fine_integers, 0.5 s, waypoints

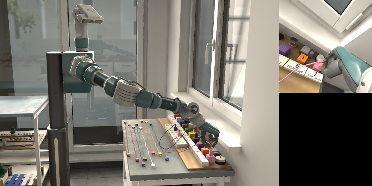R 680 -341 905, 6 6 -100, 100 -5 6, 10, tips 13 29 124, 17 63 125, 7 44 65, -10 42 57, -22 41 52. Base. Camera 187 -1615 1434, 11 97 -20, 99 -11 1
68009,-34129,90514,-22704,-21663,-1399,996,1347,2875,12357,1655,6303,12480,656,4439,6517,-977,4231,5654,-2179,4099,5168,0,0,0

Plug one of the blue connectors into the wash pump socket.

58858,-31924,95325,-22692,-21654,-1386,1092,1498,2834,12457,1474,6476,12578,665,4311,7362,-973,4070,6526,-2159,3917,5818,0,4,0
